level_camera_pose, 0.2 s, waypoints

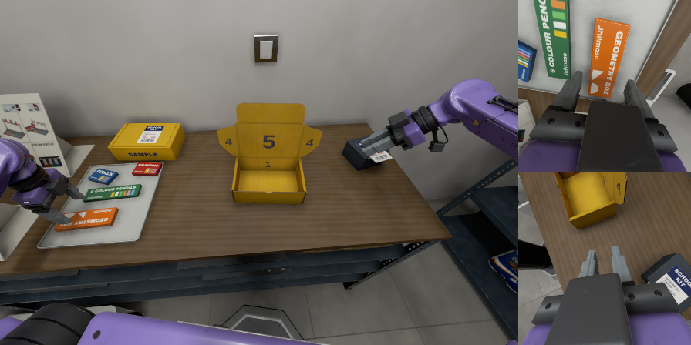R 319 379 424, -64 75 13, 20 0 98, 26. L -553 494 289, 0 100 0, 12 0 -99, 72. Base. Head 7 49. Camera 580, 0 76 65, 100 0 0
R580595356436575513520500598026 L362624322500600500512500401072 B500500500 E500500

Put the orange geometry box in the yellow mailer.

L362626322500600500512500401072
